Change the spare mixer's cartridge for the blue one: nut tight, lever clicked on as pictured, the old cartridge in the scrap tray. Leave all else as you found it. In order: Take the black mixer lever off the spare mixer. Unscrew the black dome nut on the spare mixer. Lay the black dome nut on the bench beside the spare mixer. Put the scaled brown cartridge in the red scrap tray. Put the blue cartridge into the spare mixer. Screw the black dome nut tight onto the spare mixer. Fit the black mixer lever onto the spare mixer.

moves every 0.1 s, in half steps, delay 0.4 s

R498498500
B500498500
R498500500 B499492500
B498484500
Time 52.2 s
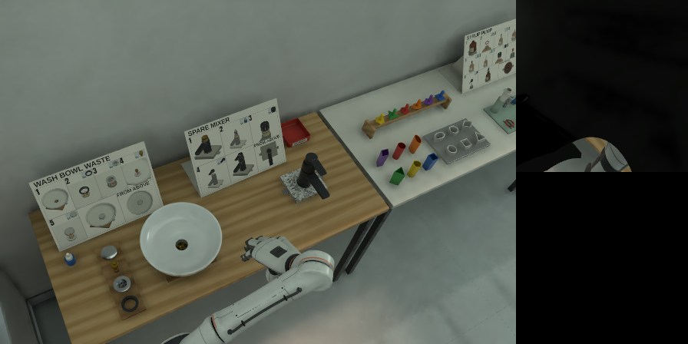C553 R542837404500600500438500578136t521485675i530648677m506649678r482650673l460647646e488825341

B498475500
B497468500
B496461501
B496454501
B496448500
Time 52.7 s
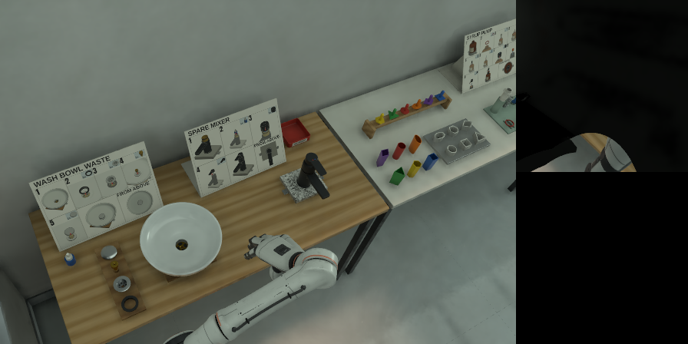C553 R547837408500600501438500578136t521485675i530648677m506649678r482650673l460647646e494825345

B495443500
B494439501
B494435501
B494433501
B494431501
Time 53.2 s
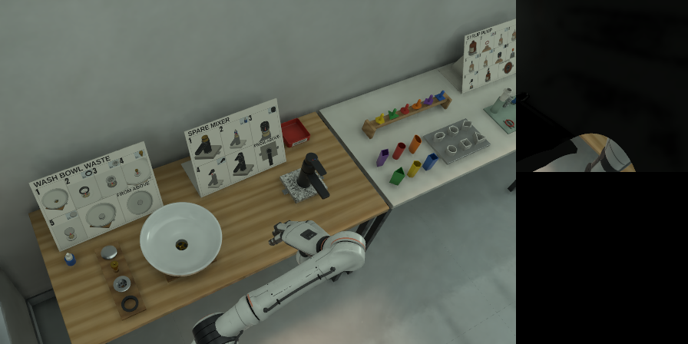C553 R569837422500600500437500578136t521485675i530648677m506649678r482650673l460647646e515825359

B494430500
B494430500
B493430501
B494433501
B494436500
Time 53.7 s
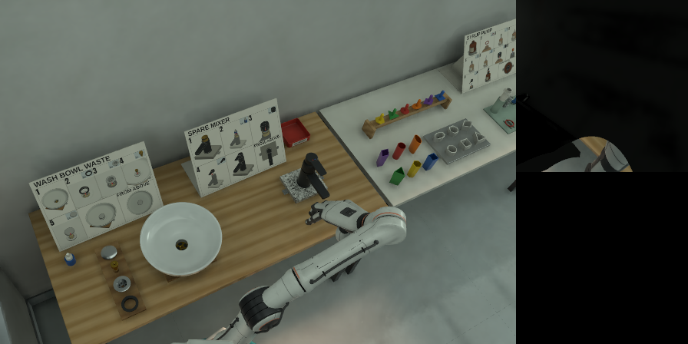C553 R600837443500600500437500578136t521485675i530648677m506649678r482650673l460647646e546825379

B495440500
B495445501
B495451501
B496457500
B497463500
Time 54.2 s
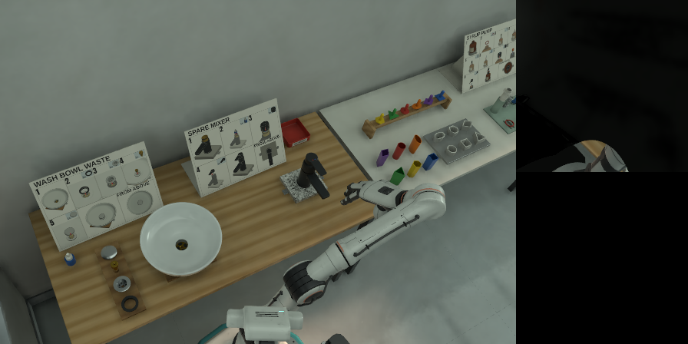C553 R630837463500600500437500578136t521485675i530648677m506649678r482650673l460647646e577825399

B497471500
B498479501
B499487501
hold
hold
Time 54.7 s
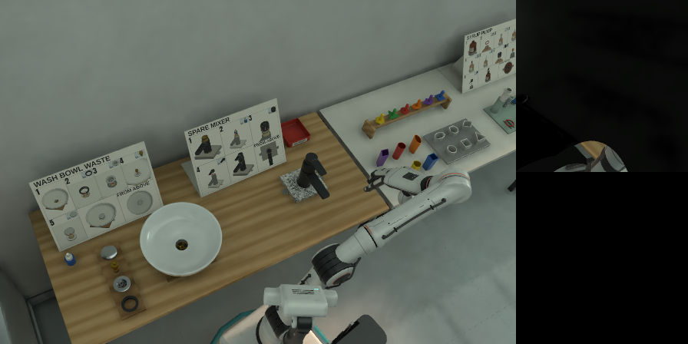C553 R648837475500600500437500578136t521485675i530648677m506649678r482650673l460647646e593825410

hold
hold
hold
Rm500498500
Ri497500500m500479499r500489502l500498501
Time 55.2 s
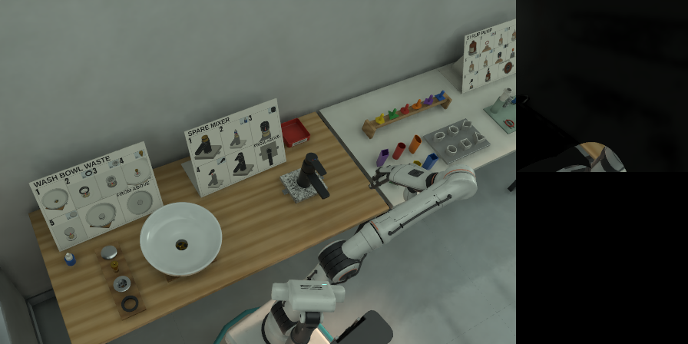C553 R651837477500600500437500578136t521485675i530648677m506649678r482650673l460647646e598825414

Ri494500500m500443482r500447494l502472509
Ri493500499m502425449r502413457l508428497
Rm503444435r504430429l510415458
Rm503476453r502471435l506448433
Ri499500500r501496468l502486453
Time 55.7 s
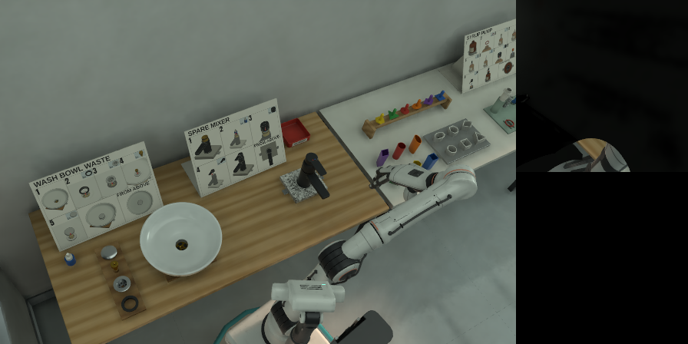C553 R651837477500600500437500578134t521485675i528648677m506632677r482640674l460644647e598825414

Rm500499494l500501479
Rr500500497l501501494
Rm500500499l501501496
Rl501501498
hold
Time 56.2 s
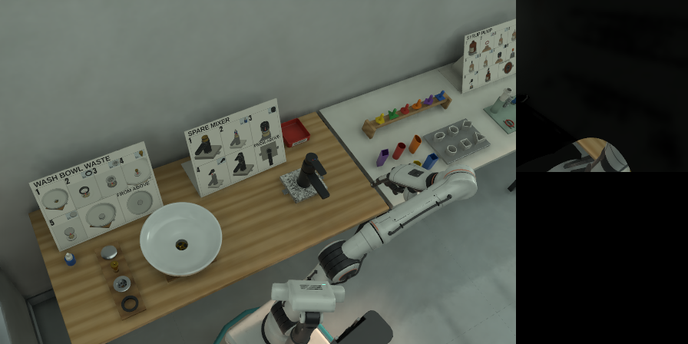C553 R651837477500600500437500578099t521484675i522648676m509562607r485557596l469555589e598825414

R492502508498504502500t500504501i500489502l500500499
R482512530490516506500t500510501i500483502
R472520552486526510500t500512501i500484501
R463520562488530512500t500513500i500488500
R455518564494532514500t500512500i500490500
R451516562498534514500t500512500i500495500
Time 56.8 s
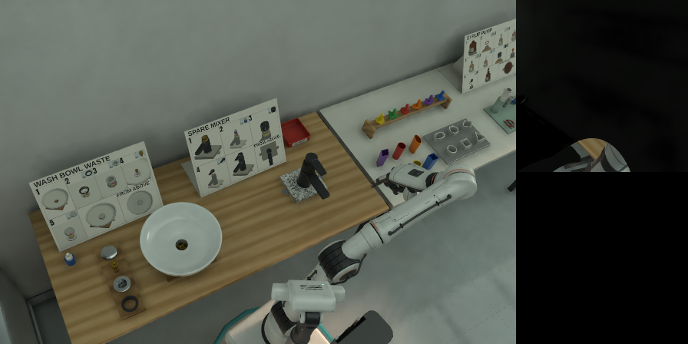C553 R651837478499600500438500578096t522485676i522645677m509562606r486557594l470556585e598825414

R451516560498534514500t500503500i500498500
R453516558500534512500t500512501i500487500m500500497r500500498l501500498
R453518558504536512500t500503500i500498500m499500500r501500500l501500500
R456520554506536512500t500508500i500494500m500500499r500500499l501500500
R458522554506536512500t500498500i500506500m500500502r500500501l500500501
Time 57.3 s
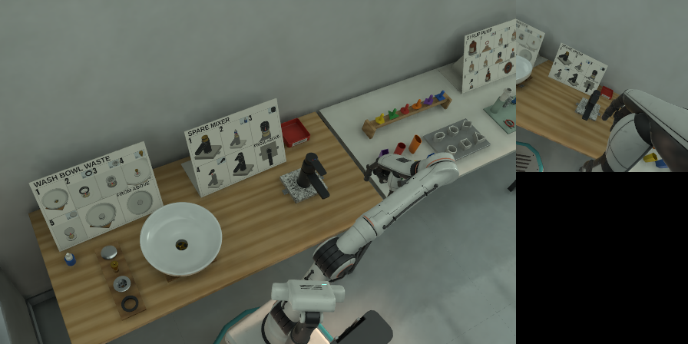C553 R639843494483598490464504593063t522508677i522623678m509562606r486557594l469556585e592824415

R460524554508536510500
R460526552510536508500m500500501
R460526552512536508500
R462528552512536510500
R464528552510536510500
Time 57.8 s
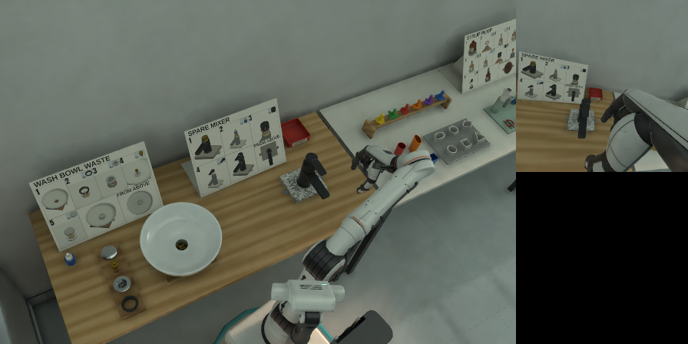C553 R626849510469595497496502600055t522513677i522618678m509562605r486557593l470556584e583822410

R462528554510536510500
R460530554510534510500
R460532552510534510500
R460530552508536512500
R458530552508536512500
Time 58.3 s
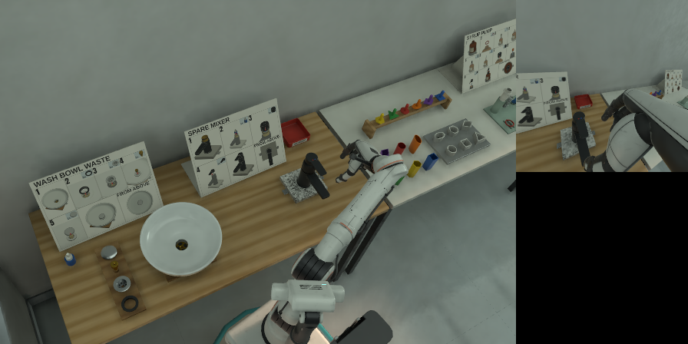C553 R616857526461591514528497596058t522512677i522621678m509562606r486557594l470556585e576822402

R458530550506536510500
R456526548506534512500
R456522546508532512500
R466516534506526510500
R480508518504514504500
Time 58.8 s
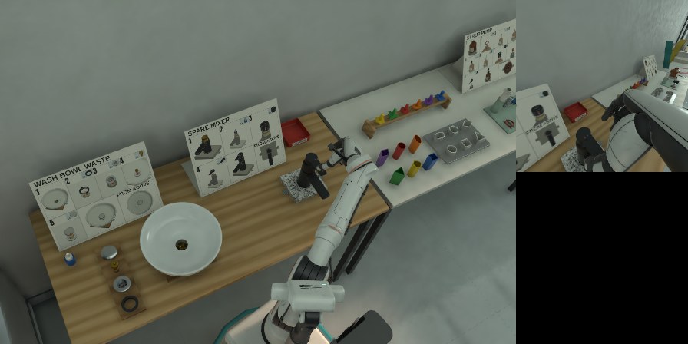C553 R605865541458585532557498582058t522512677i522621678m509562606r486557594l470556585e574822397

hold
hold
hold
hold
R506526502500502500500i500499500
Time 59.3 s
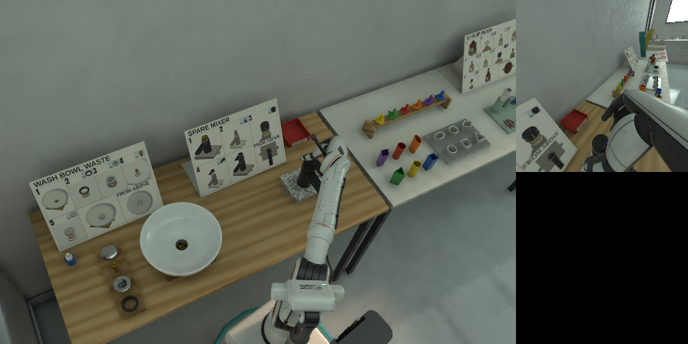C553 R596870551460580544574500567058t522512677i522621678m509562606r486557594l470556585e575822397

R510550506t500506500i500493500
R508556508t500511500i500489500
R504546502i500488500
R500536498t500510500i500488500
R500526498t500510500i500488500
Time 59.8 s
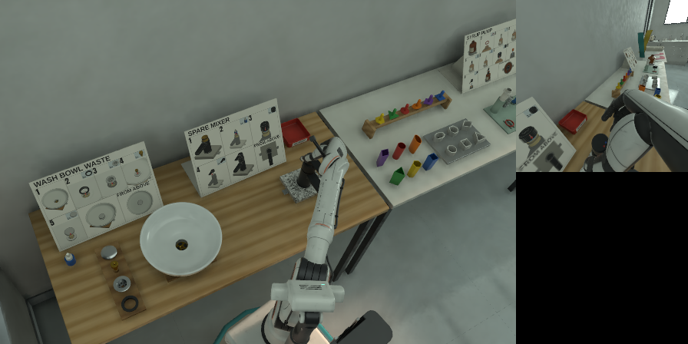C553 R598875551460580544574500567056t522513677i522619678m509562606r486557594l470556585e575822398

R500514500t500510500i500487500
Rt500511500i500494500
Rt500502499i500497499
R498500498t501512497i502486496m500500497r500501497l501500498
Rt501523493i503474492m500499495r500500496l501500496
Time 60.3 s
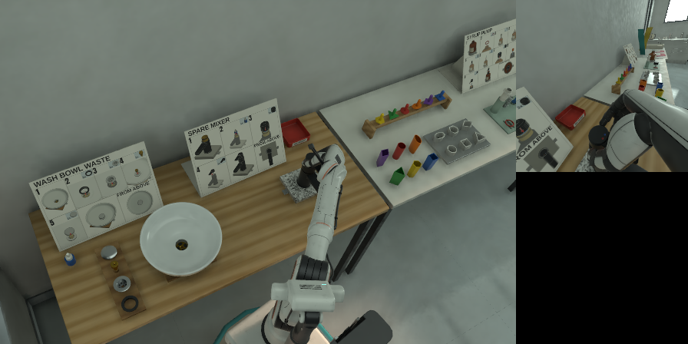C553 R598884552460580545574500567029t522530677i522600679m509562606r486557594l470556585e575822400

R498496498t502528492i504469490m500500495r500500496
R498484498i504470491m500500495r500500496l501501496
R498468498t502529492i504468490m500500496r500500496l501501496
R490448494502502500500m500500496r500501496
R478446486m500500496r500501496l500501497
R450462472500506500500m500500496r500501496l500501497
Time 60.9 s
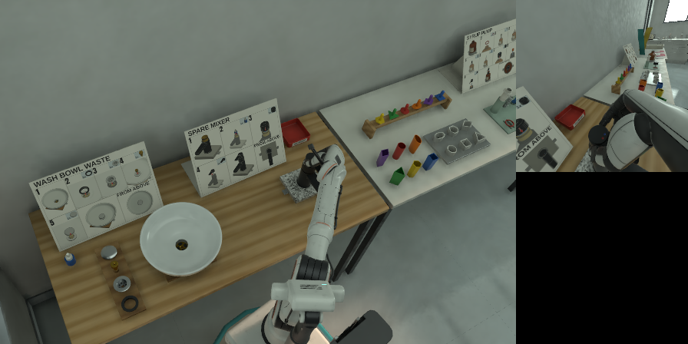C553 R598884552460580544575500567024t522534676i522598678m509562600r486557589l470556581e575822399

R422486459500510500500t503530492m500500496r499501496l500501497
R410516453500512500500m500501496r499501497l500501497
R414538455498512500500
R428564463498510502500m500502498r500502498l500501498
R440584471498510502500
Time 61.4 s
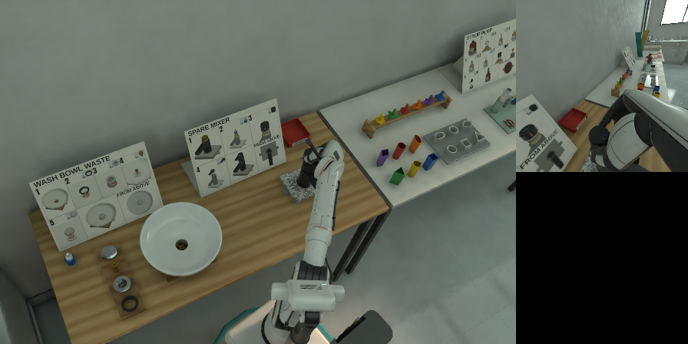C553 R591874548462580547577500564024t521533676i521597678m509562593r486558583l470558575e574823390

R450596474498510502500
R454596476498510500500
R456594476498510500500
R456592478498510502500
R460588480498508502500
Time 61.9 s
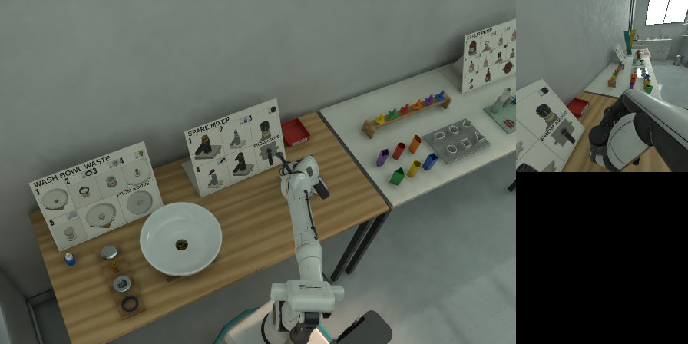C553 R572889537468580551584500554026t521533676i521597678m509564589r486560579l469559572e579824383

R466584482498508502500
R476572488
R488560492
R496546496
R500534498500500500500
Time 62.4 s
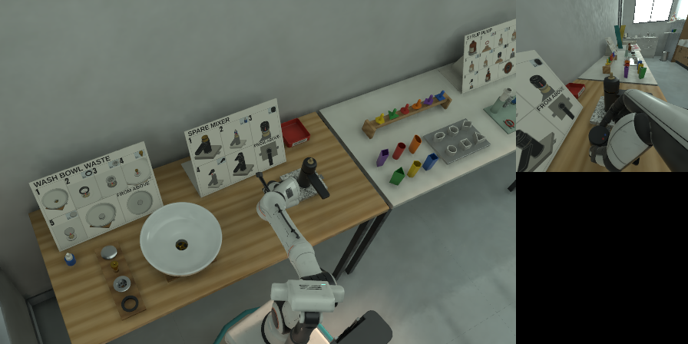C553 R561914531473580553589500545026t521533676i521597678m509564589r486560579l469559572e580822391

R500516500
hold
hold
hold
R502502498500502500500t501515497i503484497
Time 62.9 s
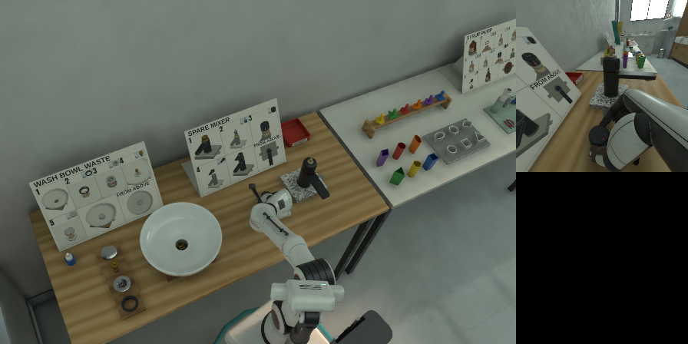C553 R558928530474580554590500544026t521533676i521597678m509564589r486560579l469559572e578822398

Rt500501500i500499500
Rt500499500i500501500
R500502500t500499500i499501500
Rt500499500i500502500
R500496500t500498500i500502500
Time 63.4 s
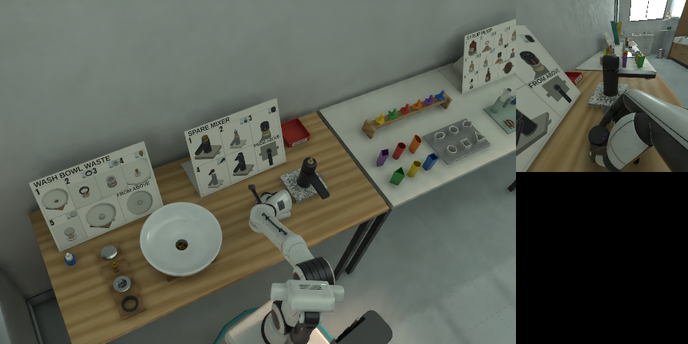C553 R558928530474580554590500543028t521531677i521598678m509564589r486560579l469559572e578822398

R500476500t499492500i500509500m500499506r500500504l501498505
R502452502t500487500i501514500m500499508r500498505l500498505
R512434502496504498500t500484500i500517500m500500508r500498510l501497508
R526424504490508498500t500486500i500515500m500500508l500499505
R544424508480512496500m500499507r500499506l500500504
R560426513472518494500m500499505r500500503l501500502
